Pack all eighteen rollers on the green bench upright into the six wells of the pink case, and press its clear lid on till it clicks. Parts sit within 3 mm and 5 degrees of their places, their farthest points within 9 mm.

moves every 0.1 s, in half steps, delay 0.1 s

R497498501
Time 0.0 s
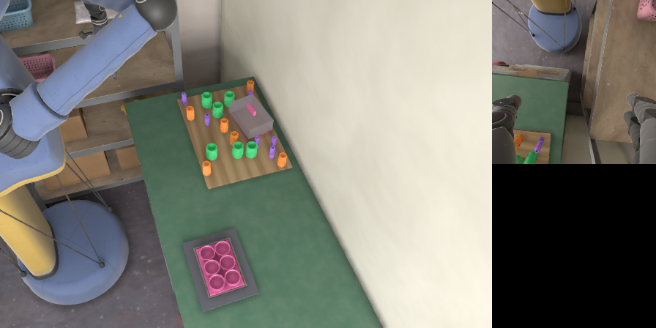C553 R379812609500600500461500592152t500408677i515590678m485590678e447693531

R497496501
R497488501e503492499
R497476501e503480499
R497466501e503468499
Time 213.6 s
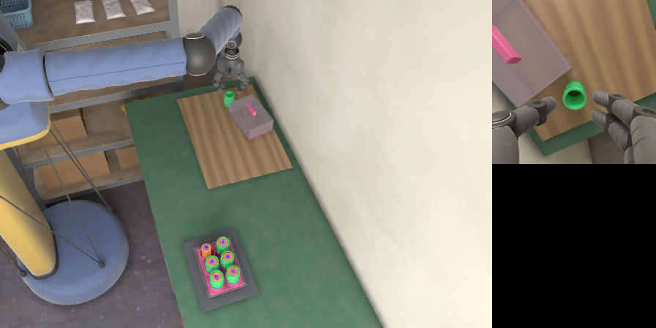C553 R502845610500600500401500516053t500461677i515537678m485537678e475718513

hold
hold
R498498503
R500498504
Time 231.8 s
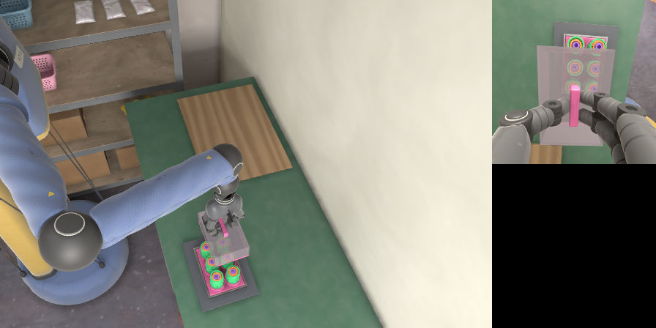C553 R501820424500600501406500465008t500485676i515515678m485515677e421707354

R492522455
R496528476
R495516492
R496502500
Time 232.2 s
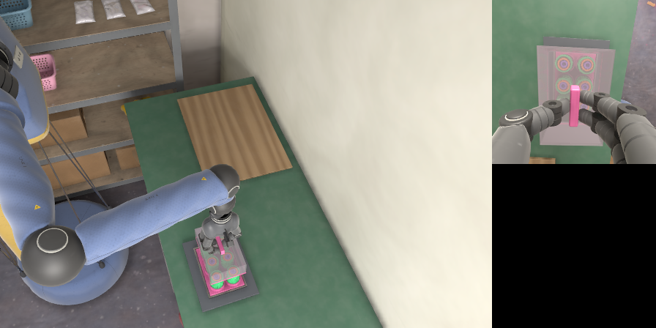C553 R500826415499600500406500465008t500485676i515515678m485515677e418709352

hold
hold
hold
R497508501499502502500
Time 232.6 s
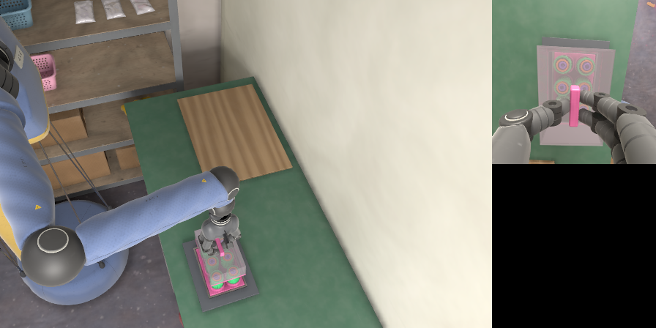C553 R500826415500600500406500465008t500485676i515515678m485515677e418709352

R499522502498502503500
R499532502
R499538502
R496540500
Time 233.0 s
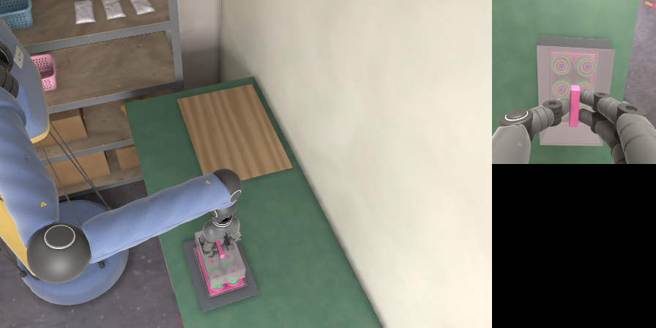C553 R500832415498600499406498466008t500485676i515515678m485515677e421709354

R496536500
R497532501
R499526502
R498520503
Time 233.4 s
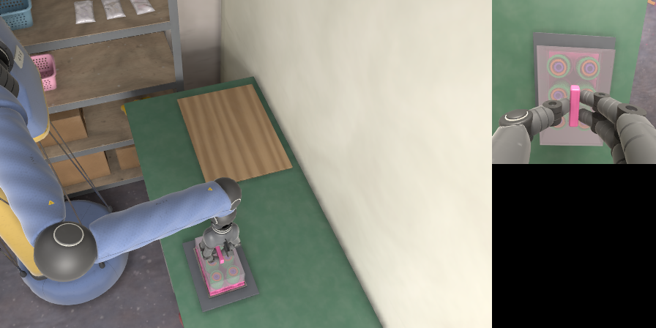C553 R500841414498600499406498466008t500485676i515515678m485515677e424711356

R496514502
R496510502
R497508501
R496508500
